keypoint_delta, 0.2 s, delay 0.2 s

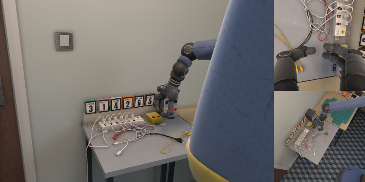R 147 497 1140, -29 95 9, -35 -20 91, 18, tips 0 -21 159, 15 20 160, -15 20 160. Base. Camera 602, 1 31 95, 100 -4 0

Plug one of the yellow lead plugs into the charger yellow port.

R573503513568505480538516474t500500500i500500500m500500500 B500500500
